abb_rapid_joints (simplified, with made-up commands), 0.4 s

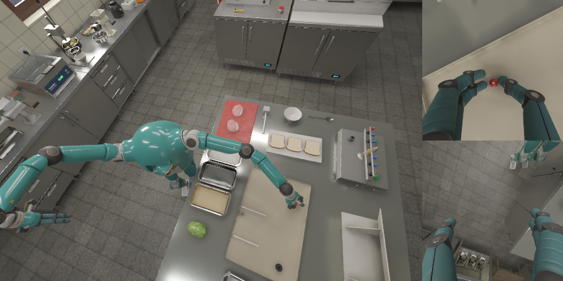R joints -3 147 14 63 -37 106 85, 385 -457 444, 0 0 -100, 0 100 0, 126, tips 0 -75 146, 12 74 147, -12 74 147. L joints 55 83 -63 43 -90 47 -82, 478 792 26, 30 39 -87, 53 -83 -19, 20, tips 0 18 147, 12 -20 147, -12 -17 148. Torso joints 470. Base. Camera 567 373 1257, -47 -3 -88, 16 98 -12
T_ROB_R: MoveAbsJ [-2.7,146.8,13.8,62.9,-36.6,105.9,85.0], v10, fine, tool0;
T_ROB_R: g_MoveTo 126.1;
T_ROB_R: Set_thumb [0.0,-74.9,145.6];
T_ROB_R: Set_index [11.5,73.6,146.7];
T_ROB_R: Set_middle [-11.5,73.6,146.7];
T_ROB_L: MoveAbsJ [55.1,83.2,-63.1,43.1,-89.6,47.4,-81.7], v10, fine, tool0;
T_ROB_L: g_MoveTo 20.1;
T_ROB_L: Set_thumb [0.0,18.5,146.5];
T_ROB_L: Set_index [11.5,-20.5,146.8];
T_ROB_L: Set_middle [-11.5,-17.0,147.5];
Set_torso [469.8];
Set_base [0.0,0.0,0.0];

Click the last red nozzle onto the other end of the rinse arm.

T_ROB_R: MoveAbsJ [-2.6,146.9,13.9,62.9,-36.5,105.9,85.1], v10, fine, tool0;
T_ROB_L: MoveAbsJ [55.2,82.9,-63.2,42.9,-89.8,47.4,-81.7], v10, fine, tool0;
T_ROB_L: g_MoveTo 13.8;
T_ROB_L: Set_thumb [0.0,17.0,147.4];
T_ROB_L: Set_index [11.5,-21.2,146.9];
T_ROB_L: Set_middle [-11.5,-6.5,145.4];
Set_base [0.1,0.0,0.0];
